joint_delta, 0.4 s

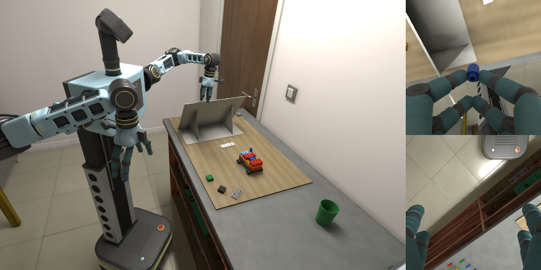R joints 154 79 -128 123 -67 105 133, 349 -322 1253, 0 0 -100, 0 100 0, 112, tips 19 -66 131, 19 66 131, -19 66 131, -19 -66 131. L joints 31 97 -18 120 -72 102 -36, 334 380 1187, -12 -6 -99, 43 -90 0, 10, tips 18 12 130, 19 -14 130, -19 -6 130, -19 4 131. Torso joints 834. Base. Camera 717 -768 1702, -27 80 -53, 94 34 4

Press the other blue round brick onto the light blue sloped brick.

R498497499497499498498500i500500500m500500500 L497492505498495506502490t500489496i500518492m500518491r500482490 B464570367
